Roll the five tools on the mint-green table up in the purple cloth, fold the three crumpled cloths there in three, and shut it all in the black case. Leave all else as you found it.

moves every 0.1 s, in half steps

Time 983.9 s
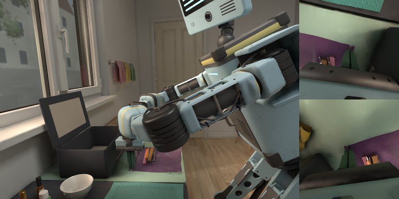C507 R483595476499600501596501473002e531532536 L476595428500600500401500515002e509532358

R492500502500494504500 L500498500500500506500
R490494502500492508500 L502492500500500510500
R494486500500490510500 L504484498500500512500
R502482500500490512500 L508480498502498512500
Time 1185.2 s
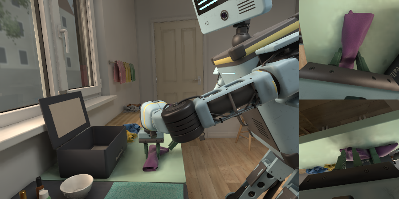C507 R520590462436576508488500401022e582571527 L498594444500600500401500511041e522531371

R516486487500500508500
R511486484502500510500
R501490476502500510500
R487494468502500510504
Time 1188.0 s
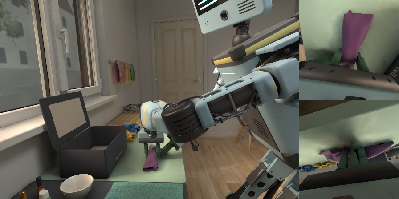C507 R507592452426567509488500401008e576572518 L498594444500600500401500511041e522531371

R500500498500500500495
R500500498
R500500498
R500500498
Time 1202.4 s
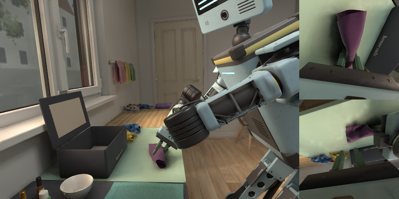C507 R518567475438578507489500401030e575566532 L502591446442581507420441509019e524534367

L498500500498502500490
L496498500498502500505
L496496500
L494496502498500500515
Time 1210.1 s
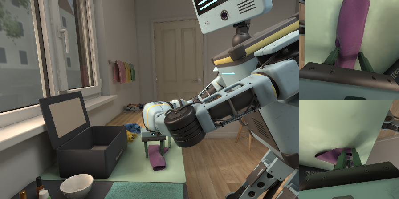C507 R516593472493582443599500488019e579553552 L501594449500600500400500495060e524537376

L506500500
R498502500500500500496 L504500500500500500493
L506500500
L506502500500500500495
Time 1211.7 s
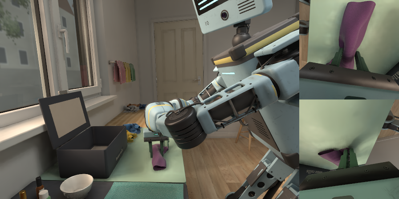C507 R516593472493582443599500488006e579553552 L503595449500600500400500494035e525537375

hold
L500500500500500500497
hold
L500500500500500500497
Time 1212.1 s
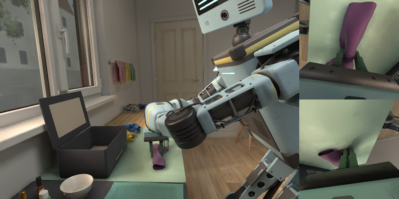C507 R516593472493582443599500488006e579553552 L503595449500600500400500494030e525537375

hold
L500502500500500500497
hold
L500502500500500500497
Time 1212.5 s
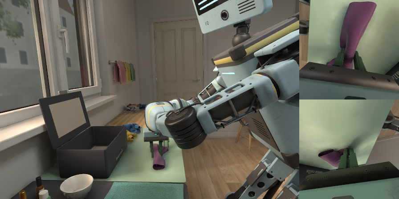C507 R516593472493582443599500488006e579553552 L503594449500600500400500494027e525537375

hold
hold
hold
L500504500500500500497
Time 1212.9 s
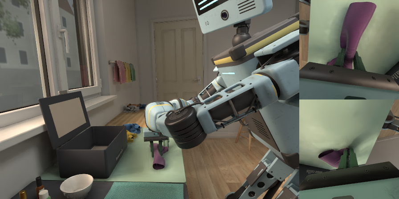C507 R516593472493582443599500488006e579553552 L503594449500600500400500494026e525537375

hold
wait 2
L498498498
R500504502 L498492500498502502500
R500502504 L498484500498504506500
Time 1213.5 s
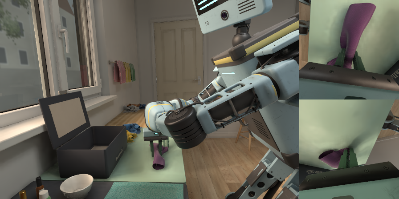C507 R516593472493582443599500488006e579553552 L503593449499600500400499494024e524537375

R498500506 L498478502500504508497
R496500506 L496476500500504508500
R494502506500500498495 L496478500498504510500
R490502508 L496480500499506514500
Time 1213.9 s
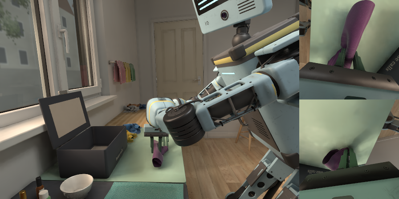C507 R515592473494582443599500488002e579553553 L502589449493600499400492498023e523535374

R486502509 L496482500501506520500
R480504509 L494484500501506522497
R476504509 L494486500501506522500
R474504507 L496490500501506522500
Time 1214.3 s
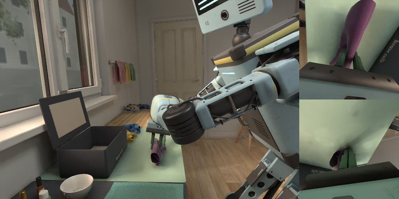C507 R511592475494582442599499489002e577552552 L501585450477597501403477502023e523533372

R472504505 L496494500501506522500
R474504505 L496498500501506522500
R474504505 L496498500501506522500e498494494
R474504505 L496498500501506522500
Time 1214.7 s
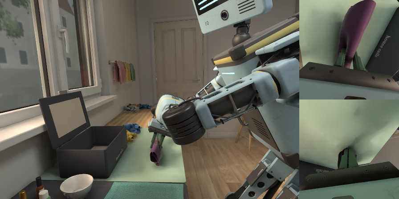C507 R507592476494582442599499489002e574552550 L501584450463593502407463506023e522532371

R474504503 L496498500501506522500
R476504503 L498502500501506520500
R478504503502500502500 L498502500501504518500
R482504503 L500502500502504512500
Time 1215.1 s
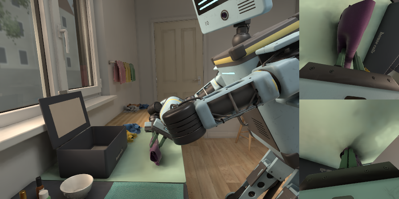C507 R502592476494581442599499489002e571551548 L500584450449586505415449509023e523533370

R488504502 L500502500500502508500
L500500500500502504497
R498504502 L500500500500502502497
L500500500500500500500
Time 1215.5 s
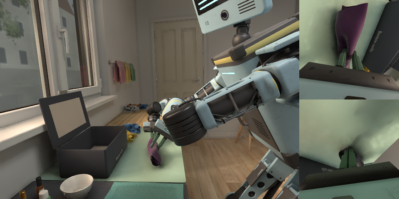C507 R500592476494582443599500489002e570551547 L500584450444583506418444510019e523533369

L500500500500500500497
hold
hold
hold
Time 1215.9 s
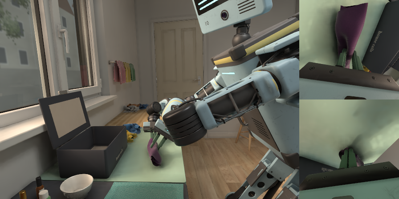C507 R499592476493582443599500489002e570551547 L500584450444583507418444510018e523533369

hold
hold
hold
hold
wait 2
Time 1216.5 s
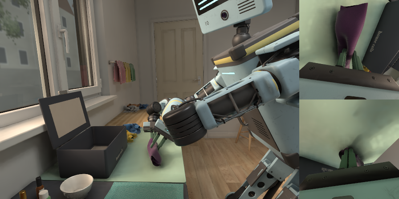C507 R499592476493582443599500489002e570551547 L500584450444583506418444510018e523533369

hold
hold
hold
hold
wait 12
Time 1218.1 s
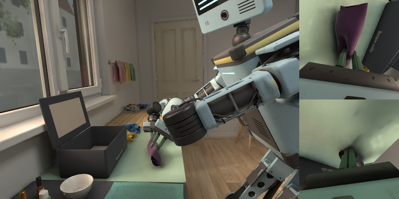C507 R499592476493582443599500489002e570551547 L500584450444583506418444510018e523533369

hold
hold
hold
hold
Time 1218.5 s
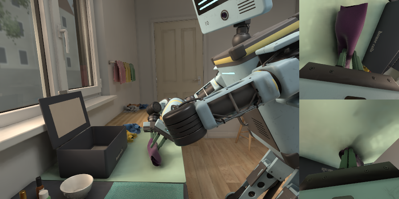C507 R499592476493582443599500489002e570551547 L500584450444583506418444510018e523533369

R498504502 L502502500500498500500
R496504502 L504506500500496500500
R494504502 L506510500500494502500
R494502502 L506510500500494504500
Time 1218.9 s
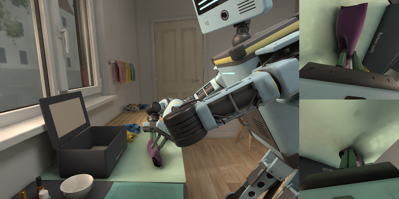C507 R499592477494582443599500489002e569551547 L501586450443582505418443507018e523534370

R494502502 L508512500500494504500
R494502502502500500500 L510514500500494504500
R494502502 L510514498500494502500
R494502500 L510514498500494500500
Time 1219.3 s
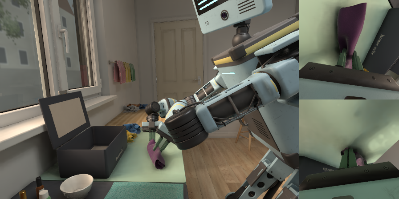C507 R498592477494582443599500489002e569551546 L503588450441581503419441504018e524537371

R494502500 L508512500500494500500
L508512500498496500500
L506510498498498500500
R498502502 L504508498
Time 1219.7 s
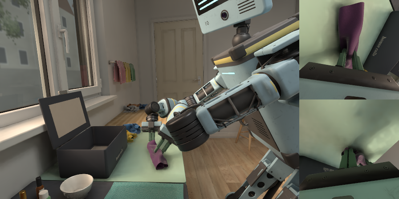C507 R497592477494582443599500489002e568551546 L504590450441581501419441501019e525539373

hold
L502502498
hold
hold
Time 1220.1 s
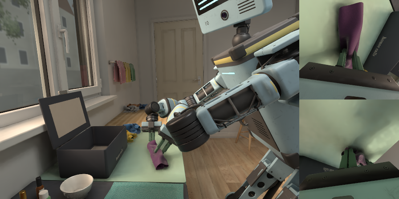C507 R497592477494582443599500489002e568551546 L504591449441581501419441501019e525539373

hold
hold
hold
hold
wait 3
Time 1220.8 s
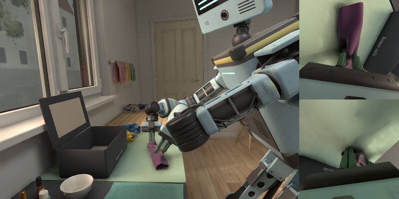C507 R497592477494582443599500489002e568551546 L504591449441581501419441501019e525539373

L500500500498500498491
L500500500498500498497
L500498500
L500498500500500498507
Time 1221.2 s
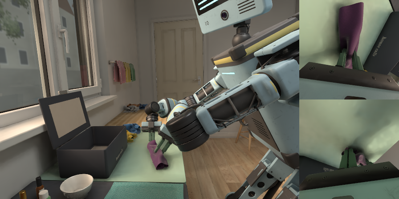C507 R497592477494582443599500489002e568551546 L504590449441581500419441501025e525539373

hold
L500498500500500500509
L500496500
hold
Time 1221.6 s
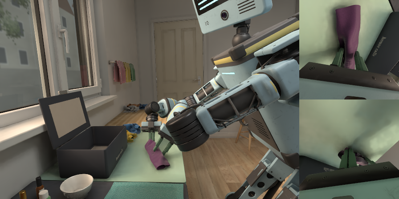C507 R497592477494582443599500489002e568551546 L505590449441581500419441501034e525539373

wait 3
L500498500500500500503
L502496500
L506492500500500500503
L506488500
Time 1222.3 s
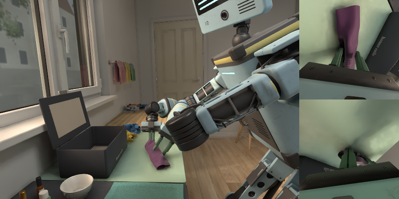C507 R497592477494582443599500489002e568551546 L505589449441581500419441501038e525538373

L506484500e492488500
L506480500
L508478498
L508474496500496496500
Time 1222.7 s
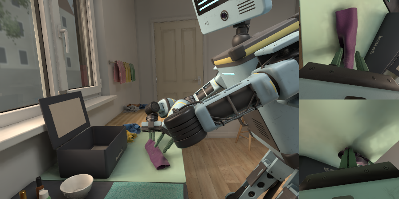C507 R497592477494582443599500489002e568551546 L507585449441581500419441501038e524536373

L508470492500490492500
L509462486500488492500
L509456480500486492500
L509456478500486492500e490472492
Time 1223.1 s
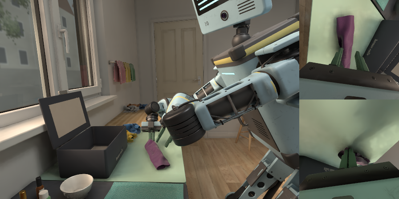C507 R497592477494582443599500489002e568551546 L508578447446584497416445495038e523534372

L507460480500488492500e484458493
L505466486500492494500e486460493
L504478490500494496500e490474494
Le494484496
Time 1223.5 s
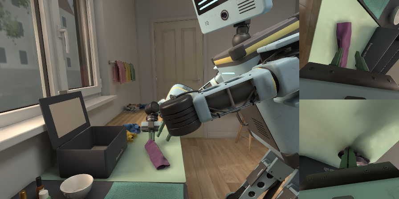C507 R497592477494582443599500489002e568551546 L510569443451587493414450488038e520526371

L500498498
hold
hold
R500502500500502500510
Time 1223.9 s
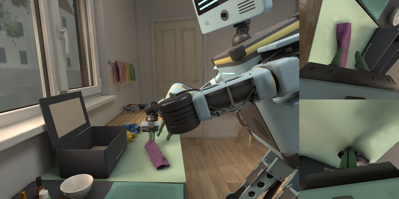C507 R497592477494582443599500489002e568551546 L510569442451587492414450488038e520526371

R498502500500502500512
hold
R498498498
R500498498
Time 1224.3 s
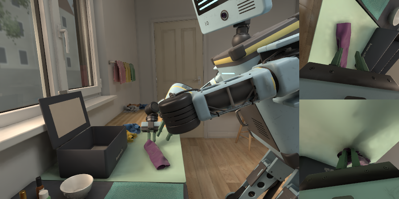C507 R497593477493582443599500488014e568551546 L510569442451587492414450488038e520526371

hold
hold
R500500502
R500498506
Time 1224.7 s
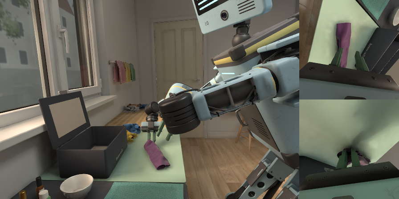C507 R497592477493582443599500488014e568551546 L510569442451587492414450488038e520526371

R502498510
R502496512500498500503
R503494516
R503492520
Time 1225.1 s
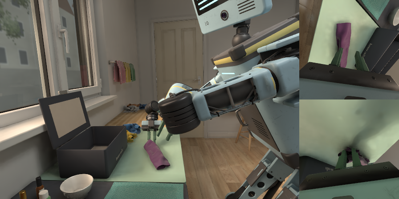C507 R497591480494582443599500489017e569550547 L510569442451587492414450488038e520526371

R503490522498500500500
R503488524496500500503e509488520
R505484526494500500500
R505478530492500500500
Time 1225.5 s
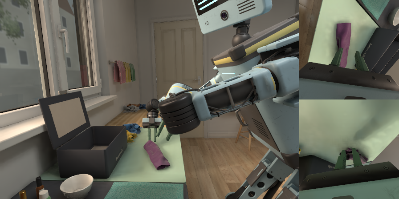C507 R498588485493580440599500489020e571548551 L510569442451587492414450488038e520526371

R505476530492500500500
R505478528492500500500
R505484520494500500500
R503488514496500500503
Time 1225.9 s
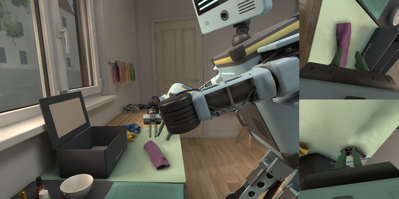C507 R499584491493577437599500489020e574547555 L510569442451587492414450488038e520526371

hold
R500498502
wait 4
B500499500
B500497500
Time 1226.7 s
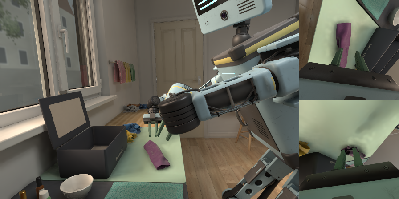C507 R499583491493577436599500489023e575546556 L510569443451587492414450488038e520526371

B500493500
B500489500
B500486500
B500482501
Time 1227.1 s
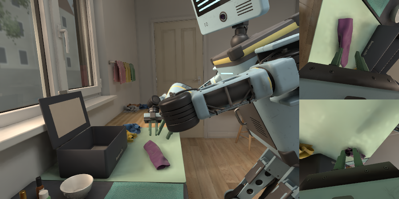C507 R500583496493577436599500489023e575546560 L511569448451587493414450488038e520526375

B501479501
B501476500
B500473500
B500470501
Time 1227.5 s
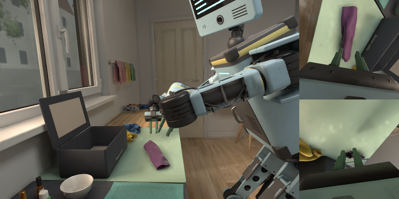C507 R501583507493577436599500489023e576546570 L512569458451587492414450488038e522526385

B501468501
B501466501
B500465500
B500463500
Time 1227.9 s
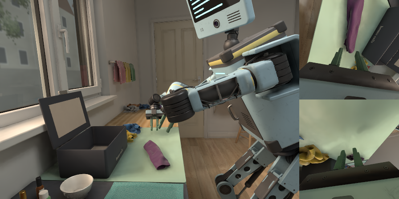C507 R502583521493577436599500489023e577546584 L513569473451587492414450487038e523526399

B501462501
B501461501
B501461501
B500461501
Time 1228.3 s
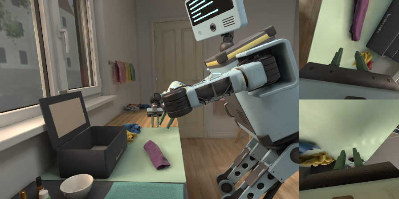C507 R504583538493577436599500489023e579546601 L515569489451587492414450487038e525526416

B500461501
B501461501
B501462501
B501464500
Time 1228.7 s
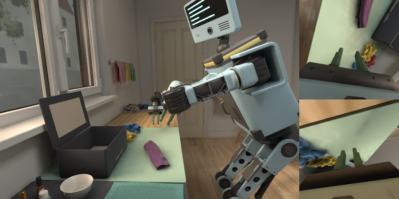C507 R505583554494577436599500490023e580546617 L516569505451587492414450487038e527526432

B500466500
B500468501
B500470501
B501473500
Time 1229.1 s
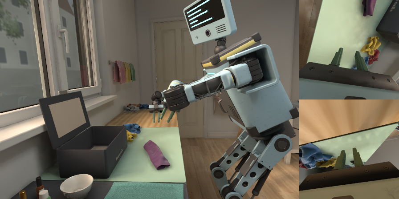C507 R507583567494577436599500490023e581546631 L518569519451587492414450487038e529526446

B501476500
B500478501
B500481501
B500485500
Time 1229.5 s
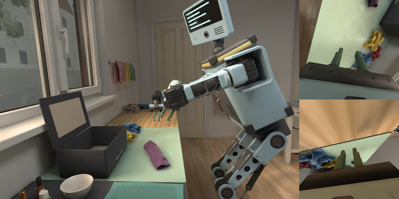C507 R508583575494577436599500490023e582546640 L519569527451587492414450487038e529526455

R500500500 B500489500
B500493500
B500496500
hold
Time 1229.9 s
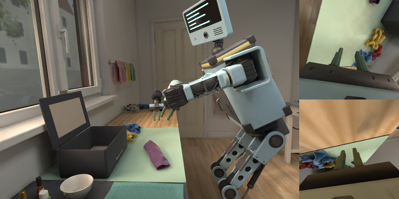C507 R508583579494577436599500490023e583546644 L519569530451587492414450487038e530526459

hold
hold
R494500496506500500500 L488504500500502496500e496484496
R486498495514502501500 L476508503500506492500e492470490
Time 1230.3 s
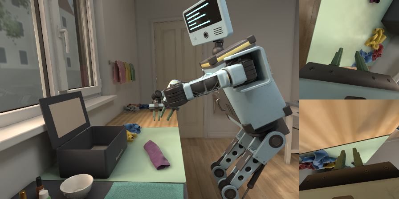C507 R507583578494579438599500490023e582546644 L517570530452588492413452488038e530525459

R478496491522502503500 L460512505502508488500e493476486
R474498489528502503503 L452518506501510484497e497490486
R468496487532502503500 L444518506501512482500
R466496487536504503500 L440518508501514482500
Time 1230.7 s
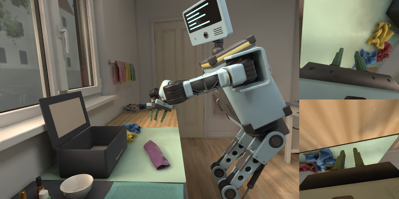C507 R502583576491588454599504489026e574543640 L509573531461592495408461494035e529521456

R468494489536504503500 L440518508501514482500
R468492489536502505503 L440520508501514482497
R466492489536502505500 L440520506503514482500
R466492489534504503500 L442518506503512482500
